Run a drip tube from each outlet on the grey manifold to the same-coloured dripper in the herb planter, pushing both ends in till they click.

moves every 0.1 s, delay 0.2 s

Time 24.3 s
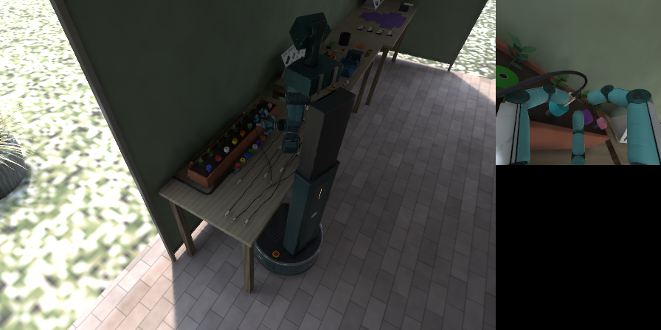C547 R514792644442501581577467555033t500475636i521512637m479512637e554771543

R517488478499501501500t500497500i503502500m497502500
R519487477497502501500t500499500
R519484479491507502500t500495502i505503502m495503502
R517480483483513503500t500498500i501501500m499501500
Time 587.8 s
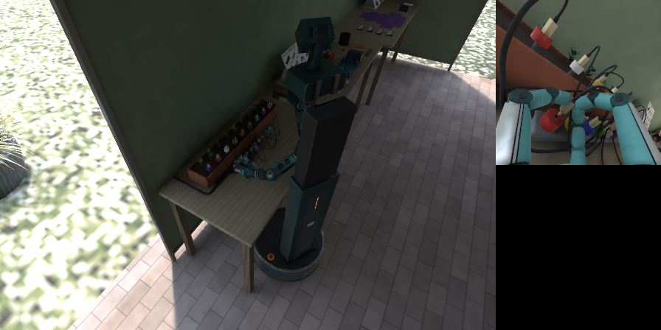C547 R480809556441498581579475557006t500480636i504502635m492505635e578768541

R500507501
R500508501
R501510500
R500511500t500527481i476486471m524486473
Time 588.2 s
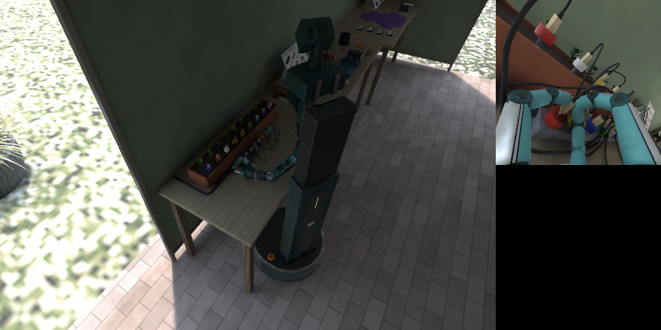C547 R480811555441497581579475557005t500480637i504502636m492504635e576769541

R500511500
R500511500
R500511500
hold
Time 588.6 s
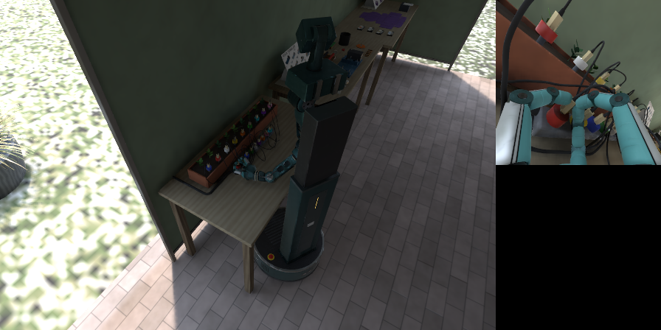C547 R480812555441496581579476556005t500480637i504502636m492504636e574769540

hold
hold
R500505501
R500502501t500525481i476486470m524486472
R500502500t500522485i482490479m518489480
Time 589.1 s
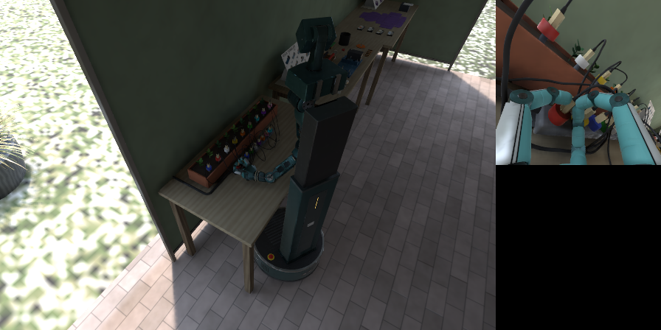C547 R480813555441497581579476556005t500480637i504502636m492504636e574769540

Rt500511494i498499493m505497493
Rt500503499i510506500m494504500
Rt500503499i512507500m492505501
Ri512507501m492505502
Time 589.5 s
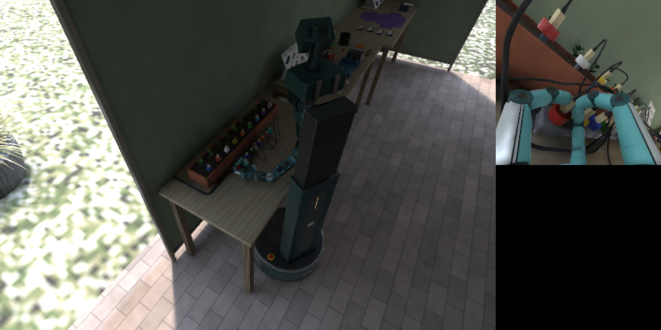C547 R480813555441498581579475557007t500480638i505503636m492505635e575769540

hold
Rt500503498i502501500m496502500
Rt500500498i501500500m495503500
R503500500t500498498i502501500m493504500
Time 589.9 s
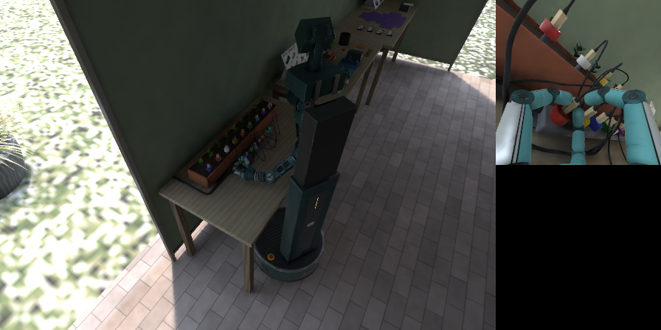C547 R479813555441498581578475557021t500481637i517510636m485509636e574769540

R504499499t500497498m493504501
R503499499
R501499499m496502501
hold
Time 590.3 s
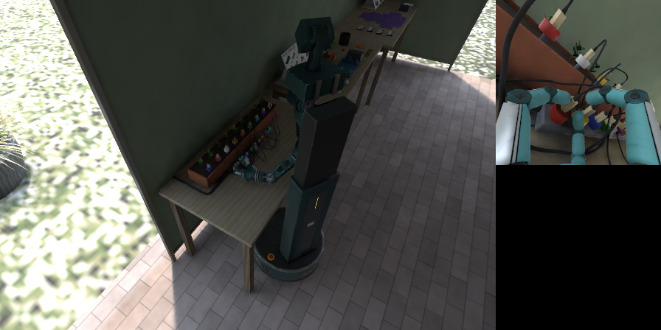C547 R480813555441498581579475557029t500478636i519511636m479512636e575769541

Rt500500501m499500500
R500500500m503498500
Rt500498501i502501500m502499500
R503498496
R506495492t500496500i503502500m499501500
R509492487t500496500i503502500m497501500
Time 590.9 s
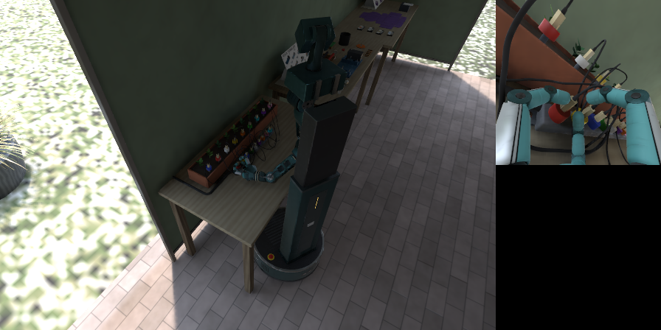C547 R481813555441498581579475557030t500477636i520511636m479512637e575769541

R511490485t500498500m498501500
R513489483t500495500i505503500m495503500
R512488482499501501500t500498500i502501500m498501500
R508487481494503502500t500495500i504502500m496502500
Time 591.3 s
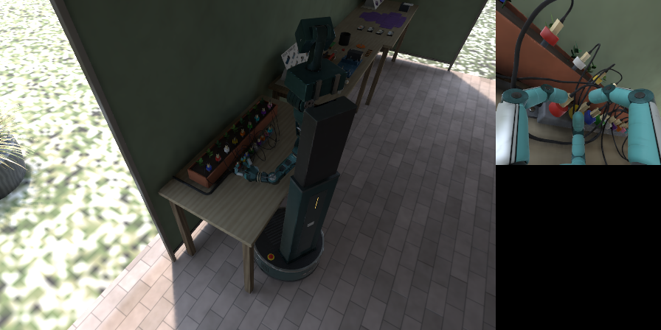C547 R484810550441498581578475557037t500473636i523513636m477513637e575768546

R503487480488506503500t500499500i501501500m499501500
R498485479482509504500t500495504i506503505m494503505
R496483479476510505500i503502502m497502502
R496481480473511505500t500494507i507504509m493504509
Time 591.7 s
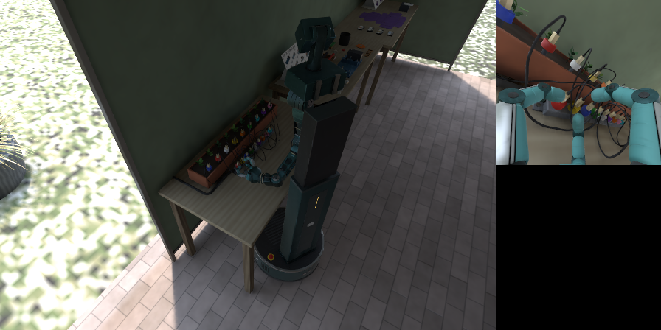C547 R488805542444504583581482556045t500469636i526515637m474515637e571768549

R498479480473511504500t500491511i508504511m492504511
R500476480473510503500m494504509
R503472478472510503500
R507464473472511503500i500500501
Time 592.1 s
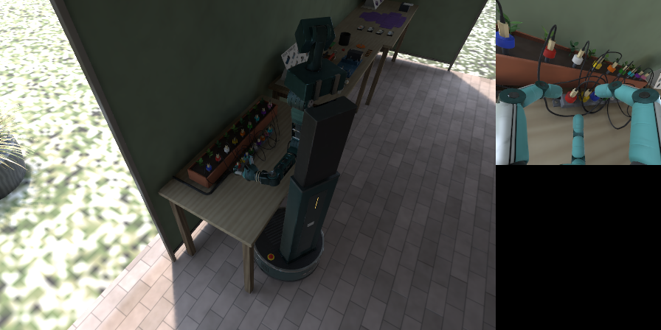C547 R487798533456532584589506544061t500462645i534520646m466520646e567770545

R510457467473511503500
R510454463474511503500
R509455461474512503500
R507459462475511502500
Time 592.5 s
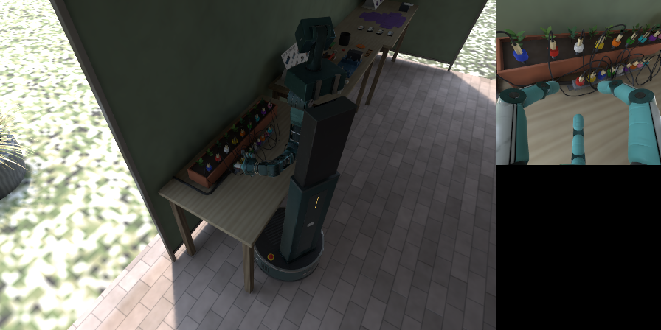C547 R489784522465562570594525524069t500458650i537521650m463521650e561771538

R505464466476510502500
R504472474481507502500
R502481482486505501500
R501490491493503500500
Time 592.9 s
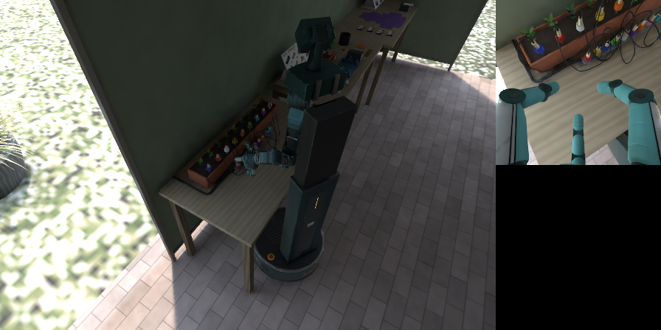C547 R493768505472583548594533499068t500457650i537521650m463521650e550770520

hold
hold
hold
hold
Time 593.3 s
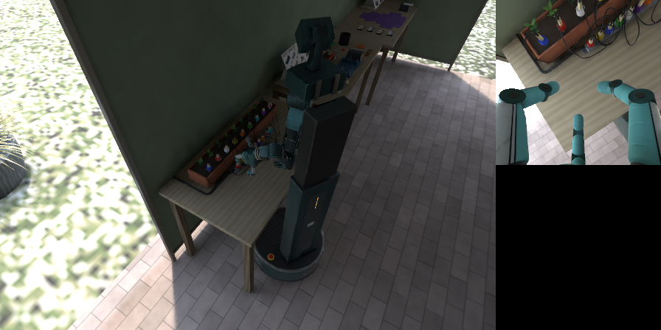C547 R493762500473588538594533490068t500457650i537521650m463521650e546768513

R500500500
hold
hold
hold
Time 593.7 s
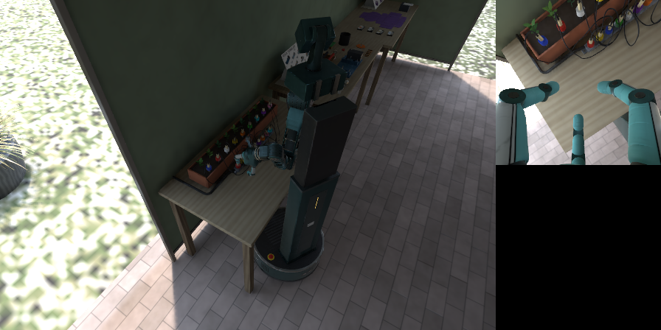C547 R493762500473588538594533490068t500457650i537521650m463521650e546768513

hold
hold
hold
hold
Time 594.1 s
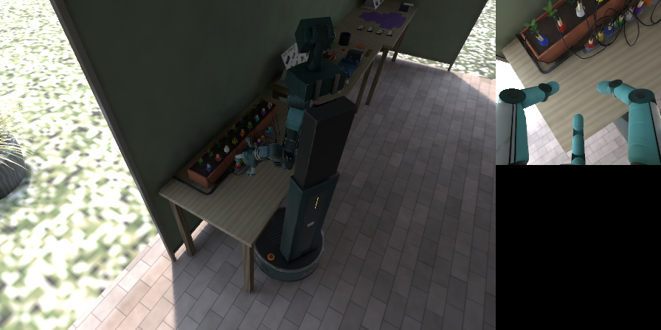C547 R493762500473588538594533490068t500457650i537521650m463521650e546768513

done
